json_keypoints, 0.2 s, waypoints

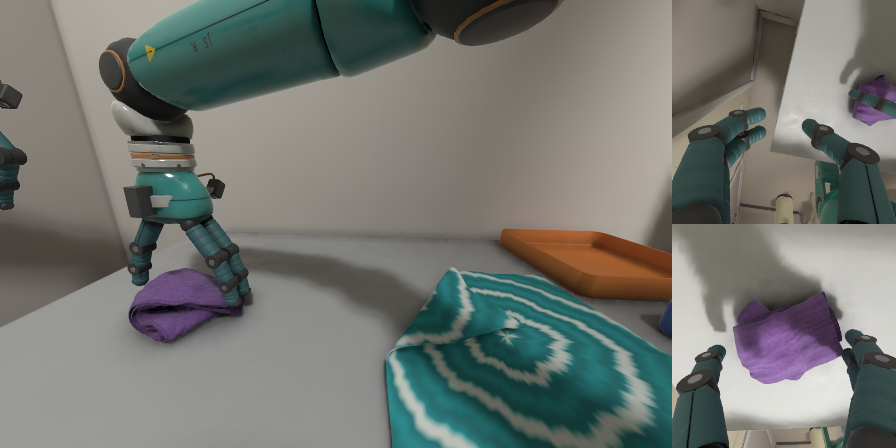R 437 234 42, -1 4 -100, -8 -100 -4, 126, tips 0 -75 145, 12 74 146, -12 74 146. L 402 447 161, -1 0 -100, 19 -98 -1, 40, tips 0 29 146, 12 -28 146, -12 -28 147. Base. Head 6 17. Camera 195 10 204, 95 10 -29, 10 -99 0
{"right": {"points": [437.5, 229.9, 161.8, 442.3, 306.9, 44.4, 431.1, 161.3, 39.3], "thumb": [0.0, -75.3, 145.3], "index": [11.5, 74.4, 146.2], "middle": [-11.5, 73.8, 146.5]}, "left": {"points": [403.6, 446.3, 280.9, 408.0, 417.5, 160.7, 396.9, 476.1, 161.1], "thumb": [0.0, 28.9, 145.7], "index": [11.5, -28.0, 146.5], "middle": [-11.5, -27.8, 146.8]}, "base": [0.0, 0.0, 0.000], "head": [0.102, 0.298]}

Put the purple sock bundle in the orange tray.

{"right": {"points": [437.4, 229.6, 143.8, 442.3, 306.8, 26.6, 431.1, 161.5, 21.1], "thumb": [0.0, -75.9, 145.2], "index": [11.5, 74.3, 146.3], "middle": [-11.5, 73.7, 146.5]}, "left": {"points": [403.7, 446.0, 281.0, 408.2, 417.1, 160.8, 397.1, 475.9, 161.2], "thumb": [0.0, 29.0, 145.7], "index": [11.5, -27.6, 146.4], "middle": [-11.5, -28.2, 147.0]}, "base": [-0.1, 0.0, 0.000]}
